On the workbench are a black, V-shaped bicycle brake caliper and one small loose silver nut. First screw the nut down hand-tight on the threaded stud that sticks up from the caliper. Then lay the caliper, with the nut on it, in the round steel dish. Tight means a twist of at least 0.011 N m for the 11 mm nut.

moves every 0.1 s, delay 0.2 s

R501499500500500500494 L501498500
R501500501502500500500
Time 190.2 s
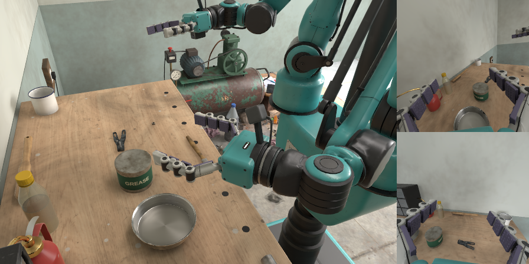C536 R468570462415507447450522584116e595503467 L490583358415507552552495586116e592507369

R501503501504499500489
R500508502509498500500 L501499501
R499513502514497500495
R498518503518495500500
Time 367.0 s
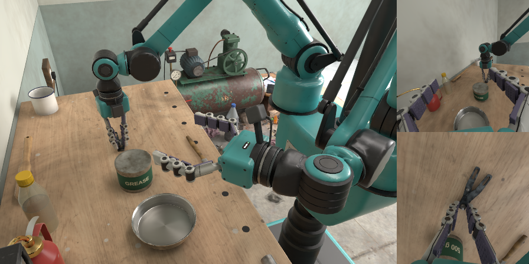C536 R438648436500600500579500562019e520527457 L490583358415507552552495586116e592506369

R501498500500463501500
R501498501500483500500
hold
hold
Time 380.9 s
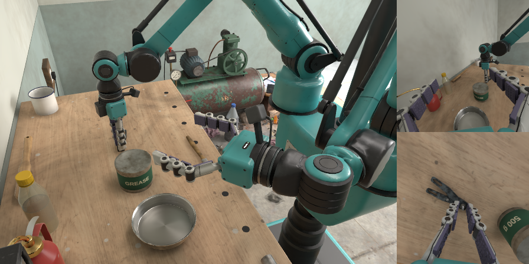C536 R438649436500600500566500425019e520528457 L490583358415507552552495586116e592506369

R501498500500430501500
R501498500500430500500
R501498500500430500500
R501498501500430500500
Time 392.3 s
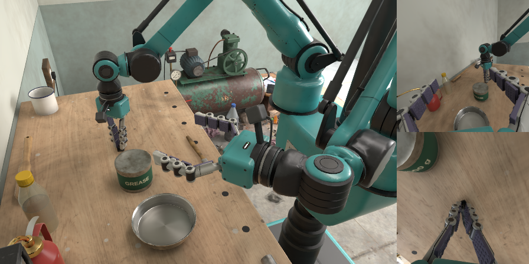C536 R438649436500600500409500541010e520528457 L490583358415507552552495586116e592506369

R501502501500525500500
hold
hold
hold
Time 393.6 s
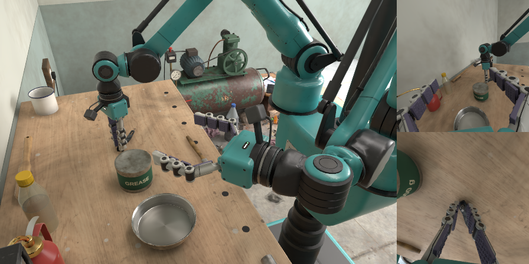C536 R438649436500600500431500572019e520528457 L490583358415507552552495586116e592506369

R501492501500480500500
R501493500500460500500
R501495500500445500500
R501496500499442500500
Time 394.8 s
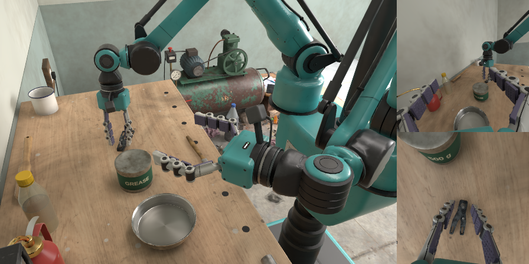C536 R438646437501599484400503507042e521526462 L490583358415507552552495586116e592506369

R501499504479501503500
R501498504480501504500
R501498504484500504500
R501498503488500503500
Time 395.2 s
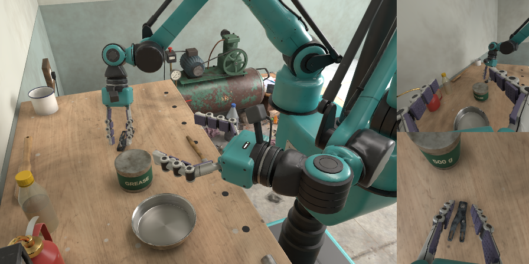C536 R438647438500592460400503507042e519527469 L490583358415507552552495586116e592506369

R501498502493500502500
hold
R501498500
hold
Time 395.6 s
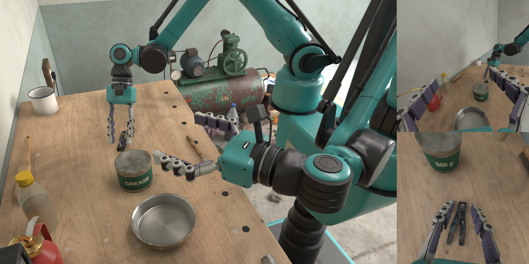C536 R438647439496584446400500507042e517529473 L490583358415507552552495586116e592506369

hold
R501501500
R501503500500501500500
R501506500
R501507500
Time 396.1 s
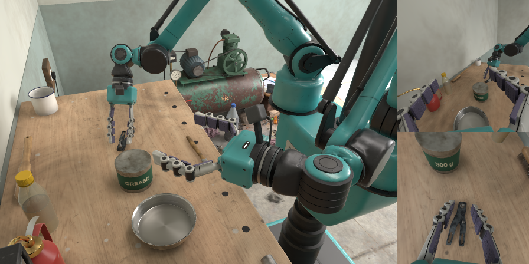C536 R438647439496584445400500507042e517529473 L490583358415507552552495586116e592506369

R501507500
R501505500
hold
hold
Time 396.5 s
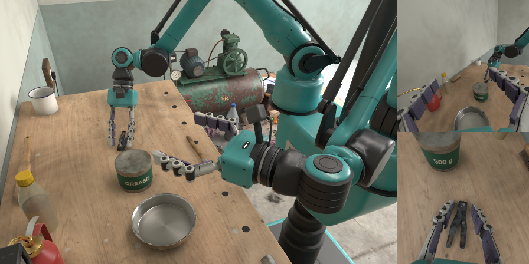C536 R438650439496584445400500508042e516530473 L490583358415507552552495586116e592506369

hold
R501499500500500500473
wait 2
R501498500
hold
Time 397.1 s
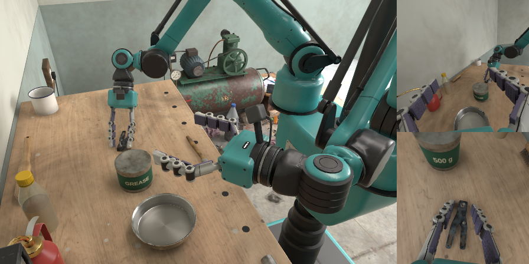C536 R438650439496584445400500508039e515531473 L490583358415507552552495586116e592506369

hold
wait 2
R501494500500500500490 L503498494500499500500
R501488500 L505498486500497500500
R502477499 L509499474500494500500
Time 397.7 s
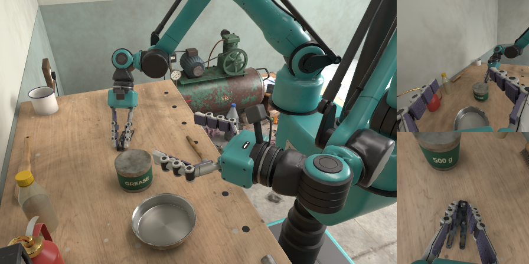C536 R438650439496584445400500508022e515531473 L490583358415507552552495586116e592506369

R503467497500501500500 L513499463500491500500
R504455494500502500500 L517499452500488500500
R506448490500503501500 L521498446500487500500
R509448482500504501500 L524498443500486500500
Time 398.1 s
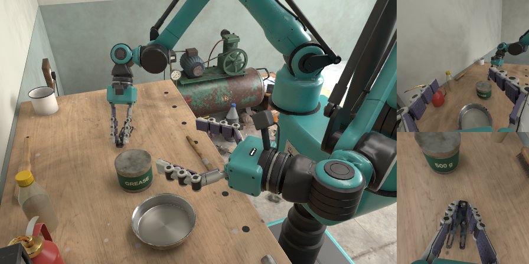C536 R438645439496584446400501508022e518528473 L492583351412507547547495588116e593506368

R514454472500504501500 L527498443500485500500
R520467459500505500500 L527499447500486500500
R524479449499505500500 L526499453500487500500
R527490442499505500500 L521499464500490500500
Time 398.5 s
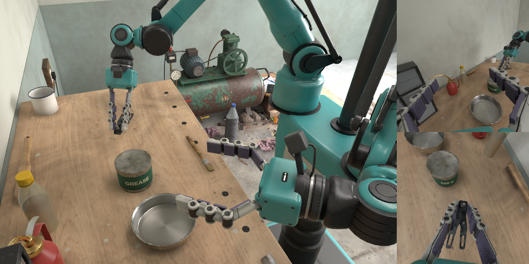C536 R440629434493584446401500512022e529518471 L500583333406507533533495594116e597506365

R529495438499504500500 L516498475500493500500
R530498437500504500500 L509498487
R530498437500505500500
R530498437499505500500 L502499499
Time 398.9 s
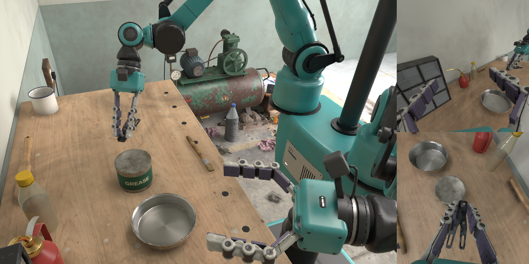C536 R449624416490584447402500518022e538513465 L507583320403507521521495598116e599507363

R530498437499505500500
R530498437499505500500
R530498437499504500500 L501498501
R530498438499504500500
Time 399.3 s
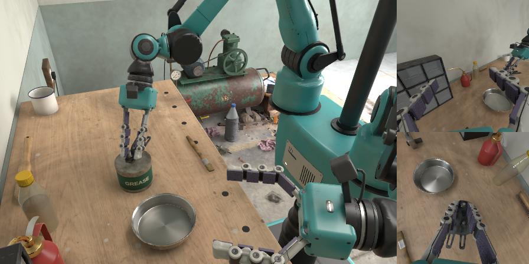C536 R459624394487584448403500524022e544511458 L508583318402507520520495598116e600507363

R530500439499504500500
R527505444500505500500
R525511450499504500500
R520518459499504500500
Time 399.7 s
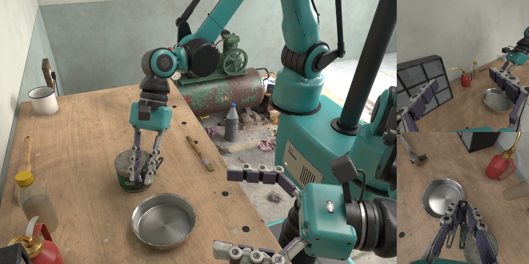C536 R469625373484584448404500529022e547511451 L508583318402507520519495598116e600507363

R516522468499503500500
R511521479
R508516486500501500500
R505509494500501500500
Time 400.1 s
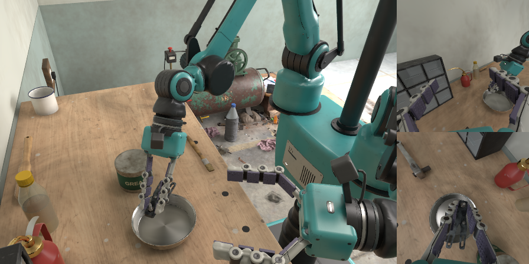C536 R476630358482584449406500533022e547514443 L508583318402507520519495598116e600506363

hold
hold
hold
hold
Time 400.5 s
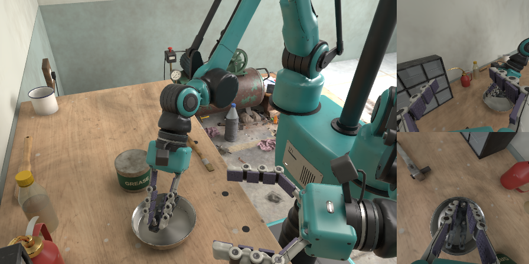C536 R478635354481584449406500535022e545516439 L508583318402507520520495598116e600506363

hold
L501497502
R500497502
L501497503
hold
L501497502
hold
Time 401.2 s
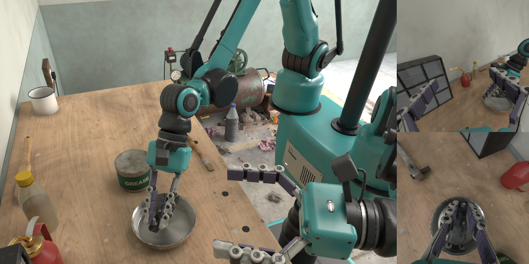C536 R478635354481584449406500535022e545516439 L509583318402507520520495598116e600506364

hold
R500501502
R500505503
R500512503
R501516503
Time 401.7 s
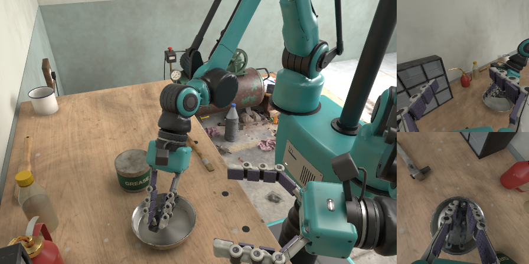C536 R478635354481584449406500535022e545517439 L509583318402507520520495598116e600506364

R501519502
R501519502
R501515502
R501510502
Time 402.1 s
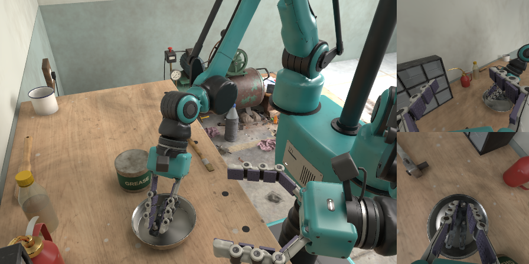C536 R478641355481584449406500535022e542519436 L509583318402507520520495598116e600506364

R501505502
hold
hold
hold
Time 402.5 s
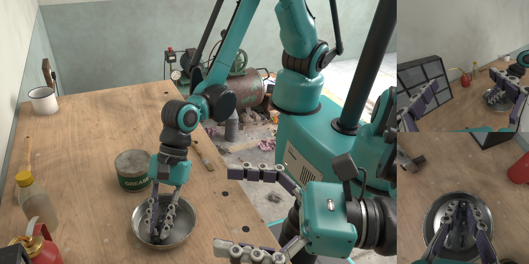C536 R478645355481584449406500535022e540522434 L509583318402507520520495598116e600506364

hold
R500499501
R500501501
R501503501
R501504501
R501504501
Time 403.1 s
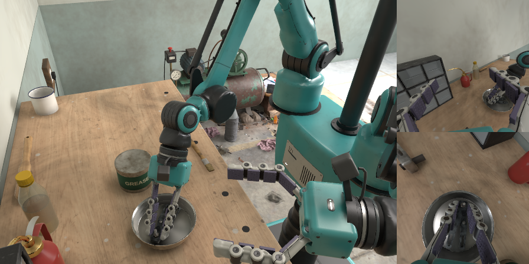C536 R478646355481584449406500535022e540522434 L509583318402507520520495598116e600506364

R501498501
hold
hold
hold
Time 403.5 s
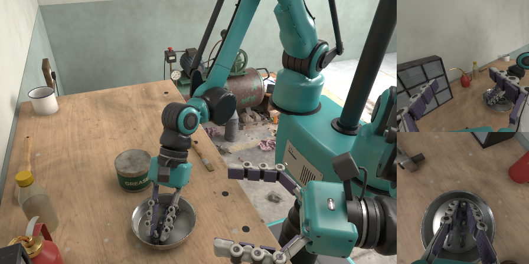C536 R478647355481584449406500535022e539523433 L509583318402507520520495598116e600506364

hold
hold
R500498501500500500512
hold
hold
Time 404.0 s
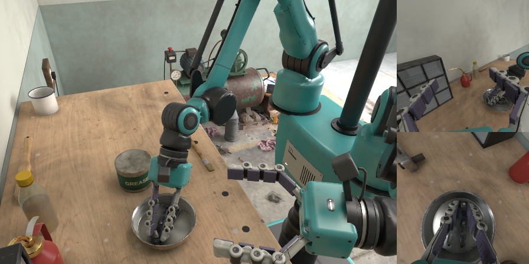C536 R478647355481584449406500535022e539523433 L509583318402507520520495598116e600506364

hold
R501498502
R501495502
R501490503500500500512
R502481505
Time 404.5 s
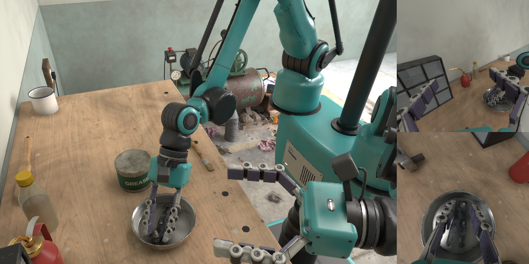C536 R478647355481584449406500535035e539523433 L509583318402507520520495598116e600506364

R503472507500500500529
R505462511
R506455514500500500509
R507451516
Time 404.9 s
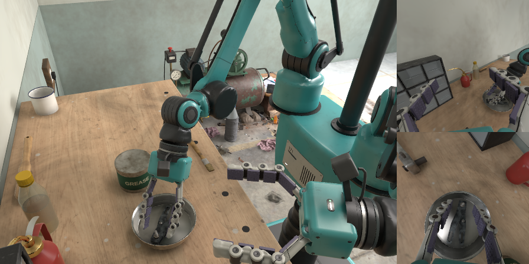C536 R478642356481584449406500535061e542519436 L509583318402507520520495598116e600506364

R507451517
R506459514
R504469511
R502481507
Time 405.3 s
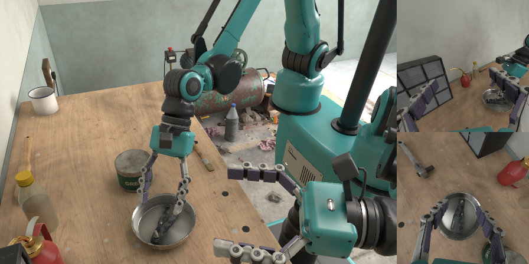C536 R480627360481584450406500535070e551511446 L509583318402507520520495598116e600506364

hold
hold
hold
hold
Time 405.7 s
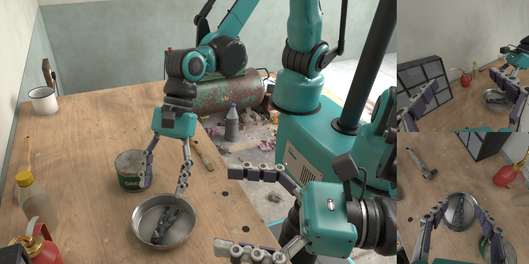C536 R481619363481584449406500535070e556508451 L509583318402507520520495598116e600506364

hold
hold
hold
hold
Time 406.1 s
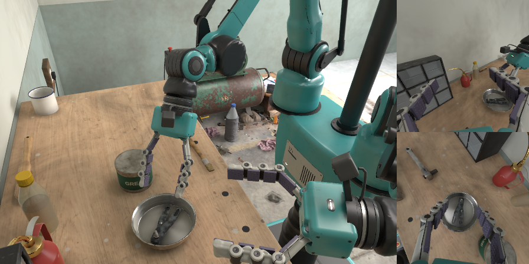C536 R481619363481584449406500535070e556508451 L509583318402507520520495598116e600506364

hold
hold
hold
hold
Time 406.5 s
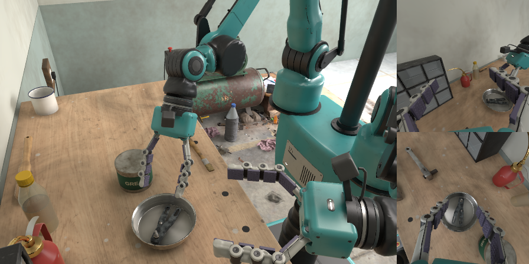C536 R481619363481584449406500535070e556508451 L509583318402507520520495598116e600506364

done
